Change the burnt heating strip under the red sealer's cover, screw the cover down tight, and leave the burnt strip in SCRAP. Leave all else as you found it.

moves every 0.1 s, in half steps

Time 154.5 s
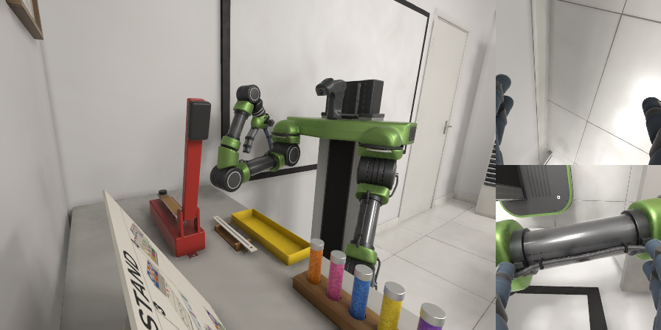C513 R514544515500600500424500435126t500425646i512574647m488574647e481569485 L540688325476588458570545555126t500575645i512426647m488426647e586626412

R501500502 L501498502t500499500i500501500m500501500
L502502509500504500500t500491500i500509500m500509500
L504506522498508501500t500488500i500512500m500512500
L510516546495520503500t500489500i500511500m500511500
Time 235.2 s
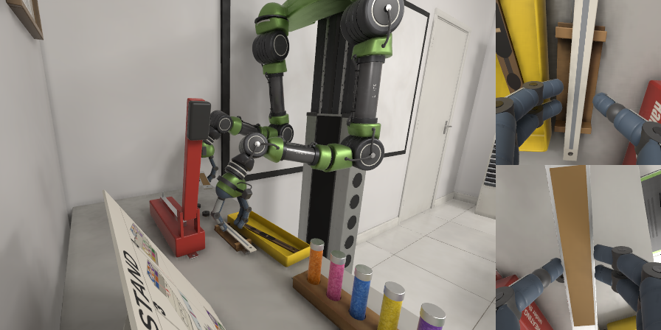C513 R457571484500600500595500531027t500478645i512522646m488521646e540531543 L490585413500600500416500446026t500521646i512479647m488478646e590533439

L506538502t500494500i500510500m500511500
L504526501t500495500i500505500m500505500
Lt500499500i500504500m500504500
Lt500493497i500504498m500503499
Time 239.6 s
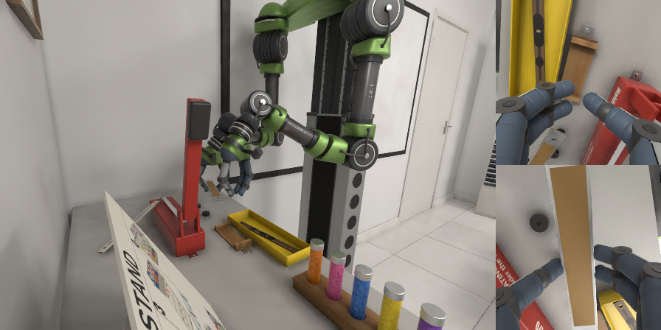C513 R471573459500600501595500531027t500478645i512521646m488521646e529532540 L495556408500600500429500429009t500513645i512488646m488487646e585533438

R571514379500496500500 L610482404499476498500
R570516383500492500500 L604484411498478499500
R568520392498488499500 L588484425498482499500
R562520405498486499500 L570488443498486499500
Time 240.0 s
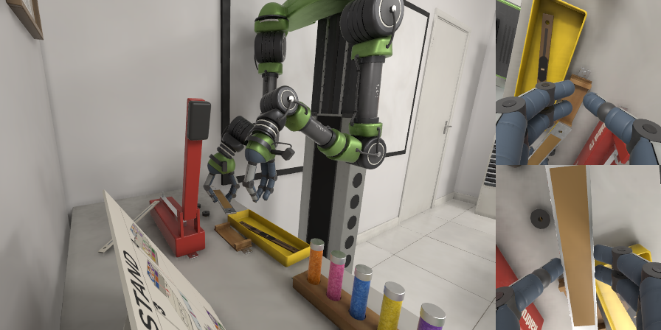C513 R481576442500600501594500535027t500478645i512521646m488521646e523533530 L510554394500600500438500422009t500513645i512488646m488487646e593533441

R550518425498488499500 L546492463498490499500
R538514444498490499500
R524508465
hold
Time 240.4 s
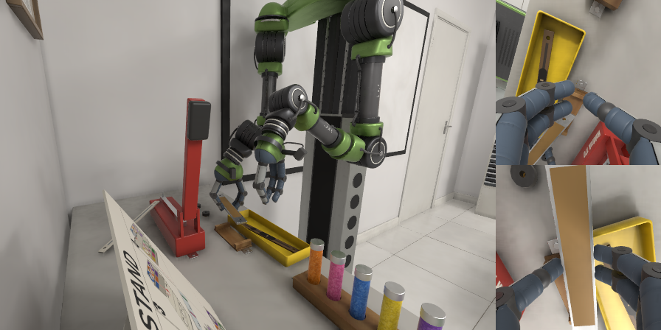C513 R487578433500600500592500539027t500478645i512521646m488521646e522533524 L514554391500600500440500420009t500513645i512488646m488487646e594532443

L501498502500500500500
hold
hold
hold
B502500505
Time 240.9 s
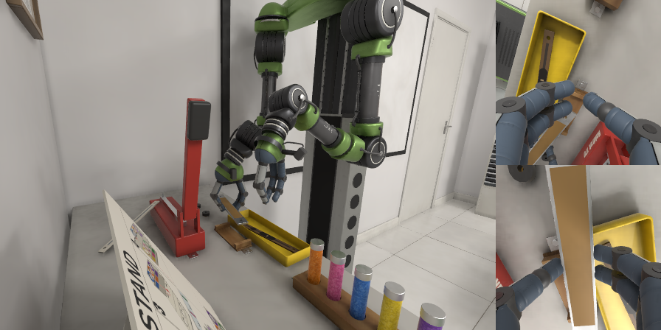C513 R487578432500600500592500540027t500478645i512521646m488521646e522533523 L515553391500600500440500420009t500513645i512488646m488487646e594532443

B509499519
B519499538
B526499551
B527499553
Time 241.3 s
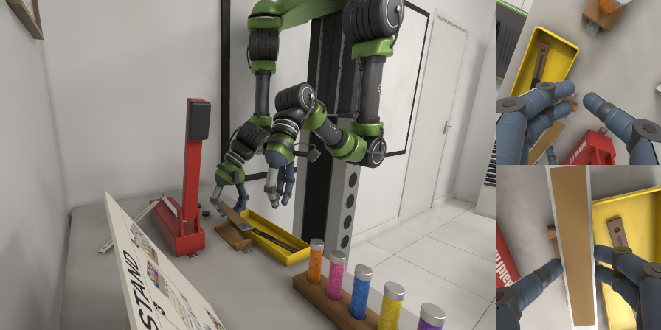C513 R488578420500600500587500550027t500478645i512521646m488521646e514533515 L520553382500600500449500414009t500513645i512488646m488487646e593532442

B522499544
B513499526
hold
hold
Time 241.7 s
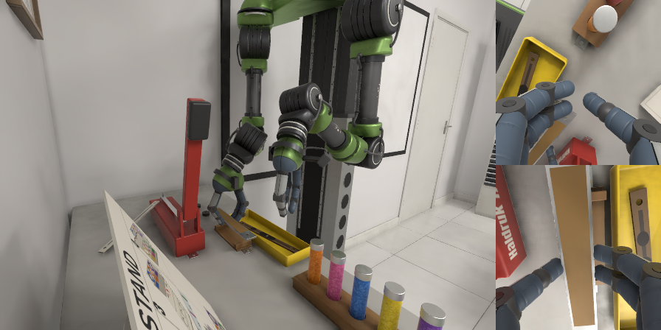C513 R488578411500600500583500555027t500478645i512521646m488521646e507533507 L523554376500600500455500411009t500513645i512488646m488487646e593532442

hold
hold
hold
hold
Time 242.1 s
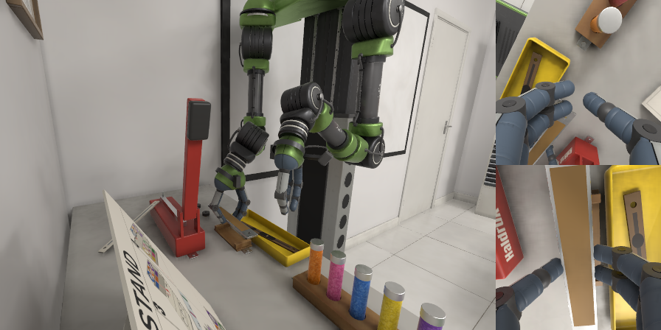C513 R489578412500600500584500555027t500478645i512521646m488521646e507533508 L523553376500600500455500411009t500513645i512488646m488487646e592532442

hold
hold
hold
hold
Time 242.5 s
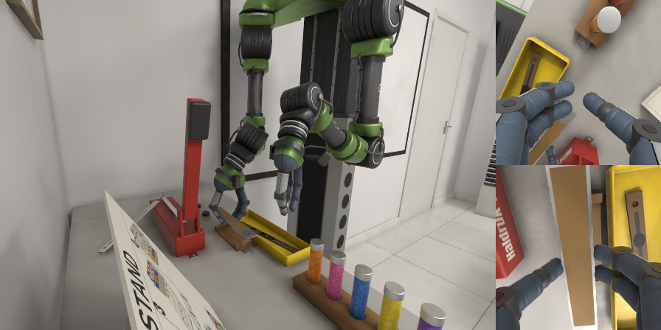C513 R489578412500600500584500555027t500478645i512521646m488521646e507533508 L523553376500600500455500411009t500513645i512488646m488487646e592532442

hold
hold
R498522499
R498542499
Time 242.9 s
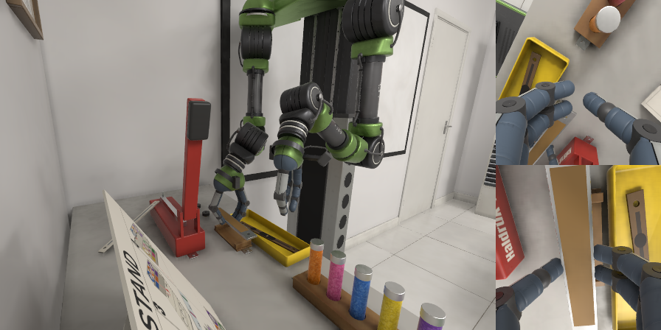C513 R489579412500600500584500555027t500478645i512521646m488521646e507533508 L523553376500600500455500411009t500513645i512488646m488487646e592532441

R498552501
R498548501
R499538502
R499530502
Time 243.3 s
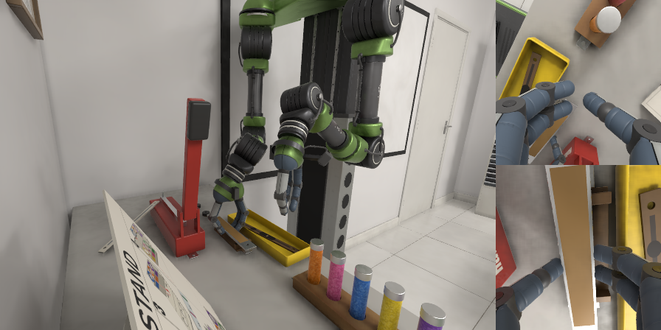C513 R488587412500600500584500555027t500478645i512521646m488521646e507533508 L523553376500600500455500411009t500513645i512488646m488487646e592532442

R499520502
hold
hold
hold
hold
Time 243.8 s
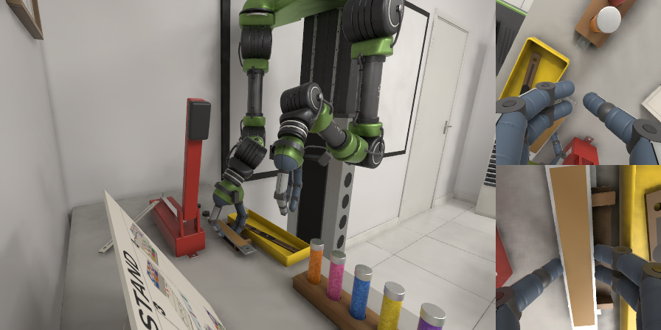C513 R488589412500600500584500555027t500478645i512521646m488521646e507533508 L523553376500600500455500411009t500513645i512488646m488487646e592532442

R501500502499500502500t500506499i500493498m500493498
Rt500501500i500499500m500499500
Rt500499500i500502500m500502500
R501498502500500500500t500498499i500503500m500503500
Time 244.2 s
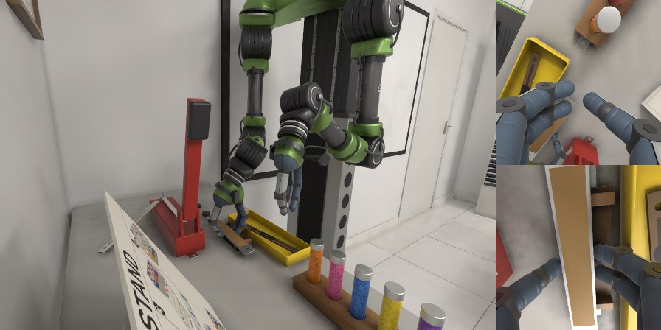C513 R488589412499600500584501555030t500476645i512523646m488523646e507533508 L523553376500600500455500411009t500513645i512488646m488487646e592532442

R501488502501500498500t500497500i500504500m500504500
R501474502t500497500
R499454502i500503500
R492436506500502500500t500498500m500502500
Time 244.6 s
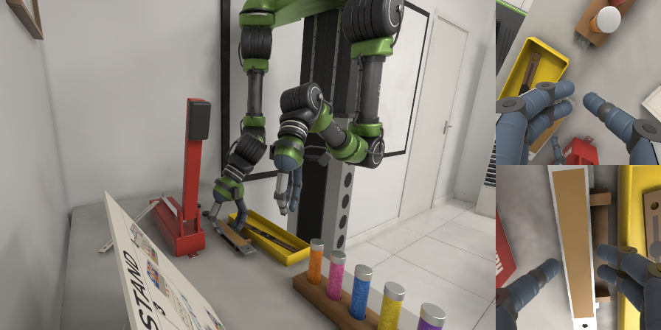C513 R488585412500600500584500555037t500473645i512526646m488526646e507533508 L523553376500600500455500411009t500513645i512488646m488487646e592532442

R471428523502510499500
R446426543507520496500i500501500
R421428565510530493500t500499500m500501500
R404430577513536491500
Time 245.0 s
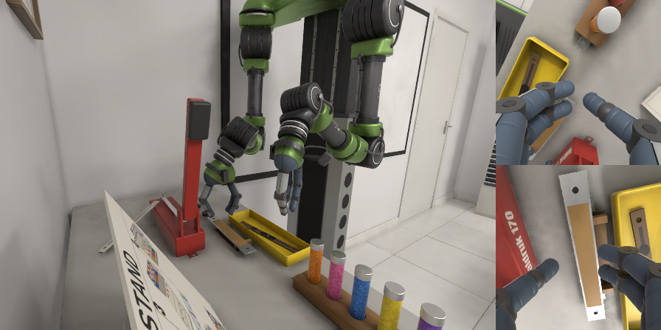C513 R480574418503600503589496546039t500471645i512527646m488527646e507533509 L523553376500600500455500411009t500513645i512488646m488487646e592532442

R394432580513540491500
R389436577515542492500
R384446557515544492500
R383460533515544492500
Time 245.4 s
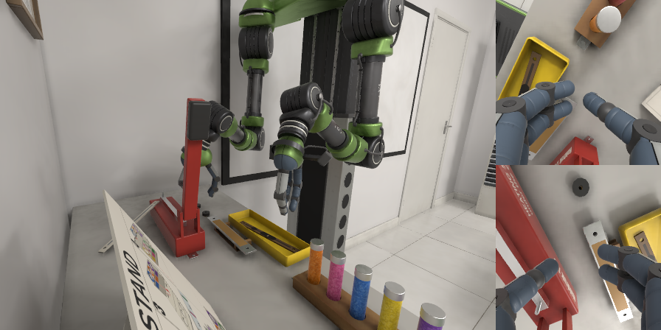C513 R463565429509599508596489525039t500471645i512527646m488528646e505533507 L523553376500600500455500411009t500513645i512488646m488487646e592532442

R378474505517546492500
R375486486517548490500
R371492472517548490500
R370496466515548490500
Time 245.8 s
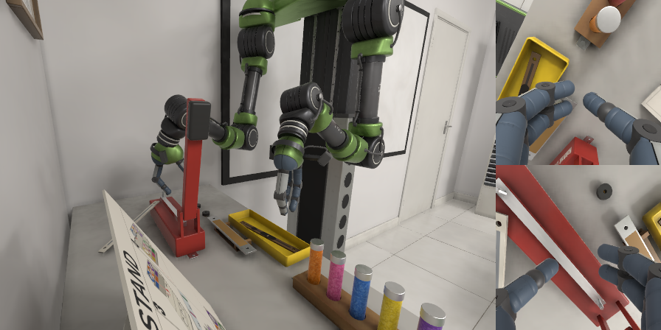C513 R445563427518597514598482500039t500471645i512527646m488528646e496530493 L523553376500600500455500411009t500513645i512488646m488487646e592532442

R372502462515546492500
R376512459515544492500
R382526454512540493500
R389538452512536495500
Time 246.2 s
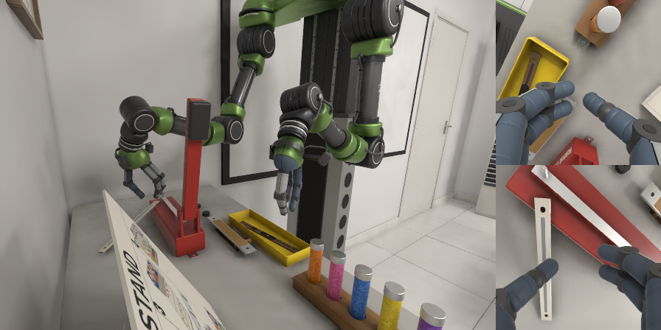C513 R426565420526595516595478476039t500471645i512527646m488528646e481522478 L523553376500600500455500411009t500513645i512488646m488487646e593532442

R399550453510532494500
R414558457509528496500
R447560475505520497500
R477556492
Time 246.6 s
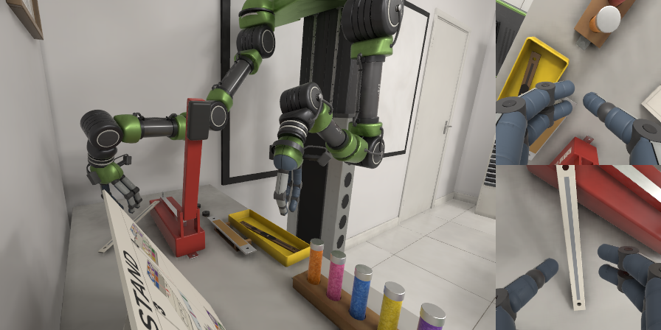C513 R413573414531594517590477462040t500471645i512527646m488528646e468509465 L523553376500600500455500411009t500513645i512488646m488487646e593532442

R499544504500506500500
R507528506
hold
hold
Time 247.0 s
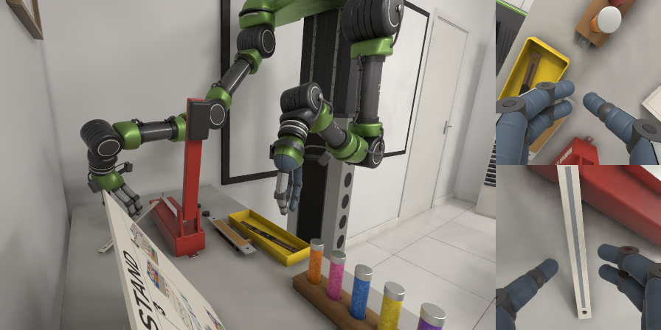C513 R414578415531594516589477461040t500471645i512527646m488528646e467507464 L523553376500600500455500411009t500513645i512488646m488487646e593532442

hold
hold
R501500502
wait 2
R507516506502498507500t500508500i500492500m500492500
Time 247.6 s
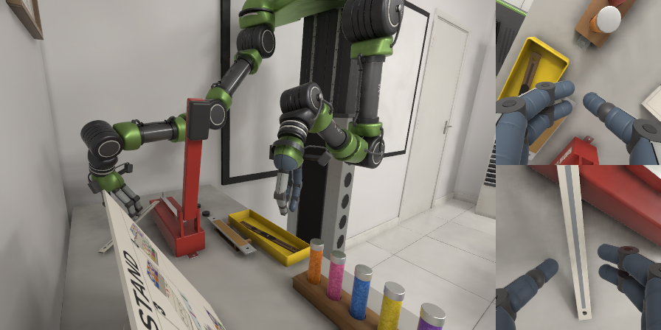C513 R414578415531594516589477461040t500471645i512527646m488528646e467507464 L523553376500600500455500411009t500513645i512488646m488487646e593532442

R512532508504496509500t500512500i500489500m500489500
R516542511504496509500t500512500i500489500m500488500
R514538508t500501500i500499500m500499500
R510526507t500506498i500495499m500495499
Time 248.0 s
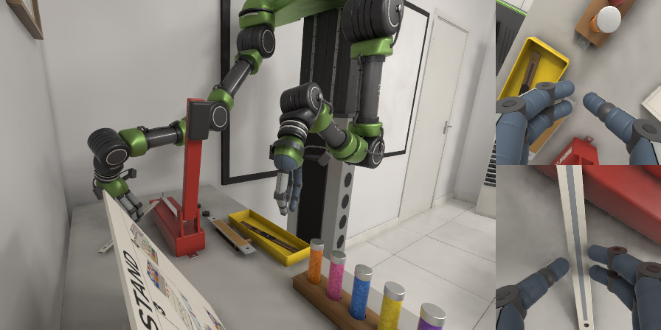C513 R415584416527595518591482462018t500482645i512517646m488517646e469509465 L523553376500600500455500411009t500513645i512488646m488487646e593532442

Rt500502500i500498500m500498500
Rt500507498i500495499m500495499
Rt500511496i500492497m500491497
Rt500515494i500489496m500488496
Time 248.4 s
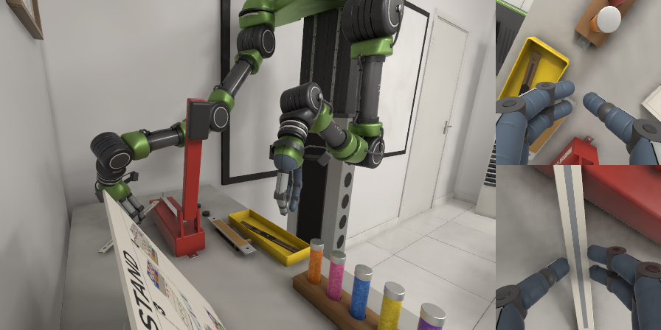C513 R416585416527595518591482462016t500484645i512516646m488517646e469509465 L523553376500600500455500411009t500513645i512488646m488487646e593532442

Ri500489496
Rm500488496
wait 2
R501490502
R503480503
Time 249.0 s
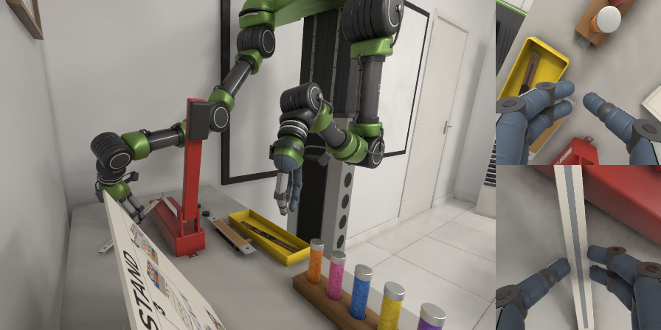C513 R416585416527595519591482462015t500484644i512516646m488516646e469510465 L523553376500600500455500411009t500513645i512488646m488487646e593532442

R503462503
R505448504499498502500
R507442504498494501500
R511444505495486503500
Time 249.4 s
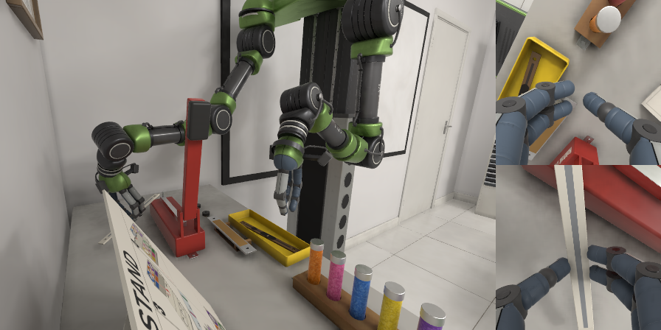C513 R417578416526595518591482463015t500484644i512516646m488516646e471512467 L523553376500600500455500411009t500513645i512488646m488487646e593532442

R513450504491474504500
R517454505488464505500
R519460505486456506500
R521464508485454508500
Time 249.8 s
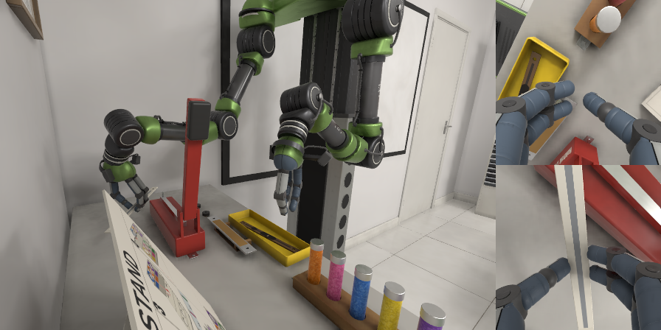C513 R419572417520597517597483481015t500484644i512516646m488516646e476517472 L523553376500600500455500411009t500513645i512488646m488487646e593532442

R523468508485452508500
R526472509485452508500
R530478511485452508500
R532482511485452508500
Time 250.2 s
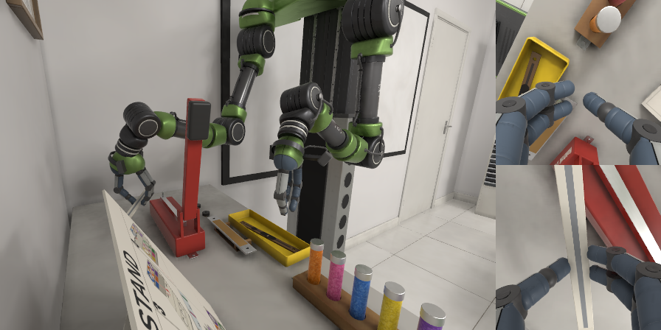C513 R422568418512598513599487507015t500484644i512516646m488516646e483523480 L523553376500600500455500411009t500513645i512488646m488487646e593532442

R536488514485452508500
R537492515485452508500
R539498517485452508500
R541500516483452508500
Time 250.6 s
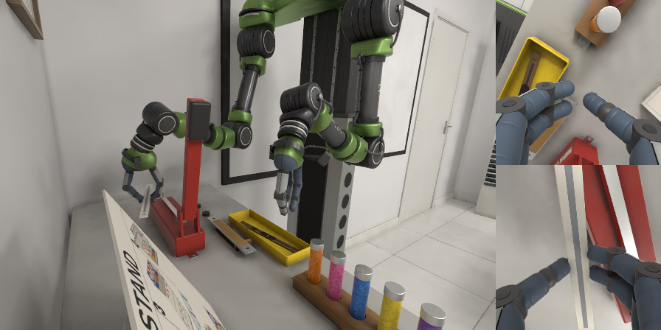C513 R428567419505600508594493533015t500484644i512516646m488516646e490528489 L523553376500600500455500411009t500513645i512488646m488487646e593532442

R541500518483452508500
R541500516486454506500
R543502518488466505500
R543504518
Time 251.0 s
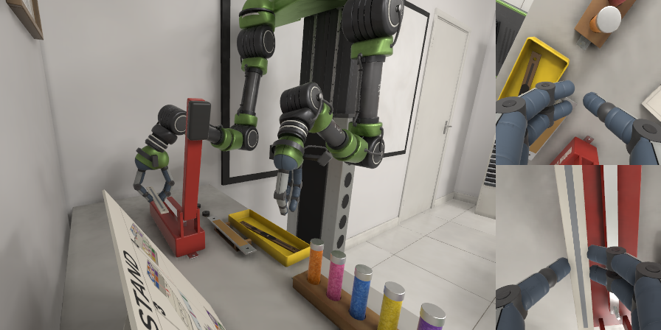C513 R434567422500600501585499553015t500484644i512516646m488516646e496531498 L523553376500600500455500411009t500513645i512488646m488487646e592532442

R534506514
R522508510
hold
hold
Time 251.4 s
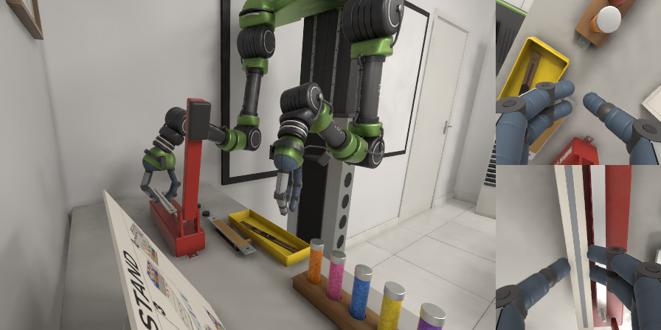C513 R437568423500600500584500555015t500484644i512516646m488516646e499532502 L523553376500600500455500411009t500513645i512488646m488487646e592532442

R501502502
hold
hold
hold
R514496510
